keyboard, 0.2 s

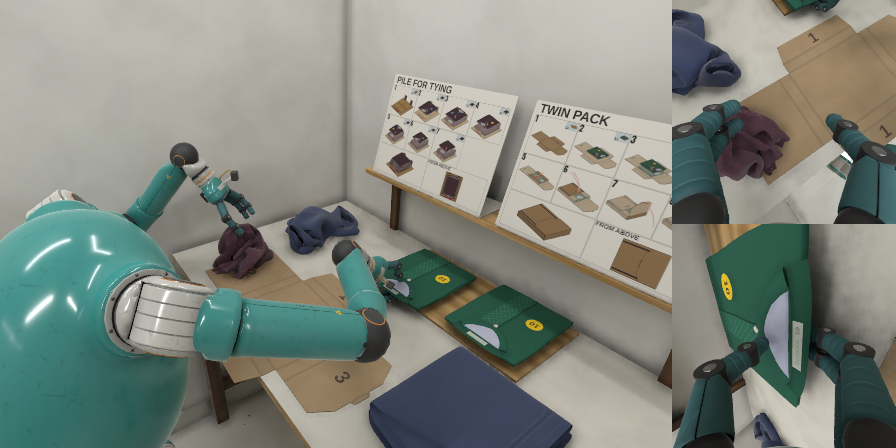R 155 718 993, 57 70 42, -55 71 -44, 34, tips 0 -26 145, 12 25 147, -12 25 147. L -266 564 1094, 58 81 -2, -3 0 -100, 95, tips 0 57 146, 12 -56 147, -12 -55 147. Base. Camera 757, 0 47 89, 100 1 0

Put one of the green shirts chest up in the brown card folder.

R> a2 s1 i1 l1 x25 thumb 0 17 -5 index 0 -13 -3 middle 0 -13 -3
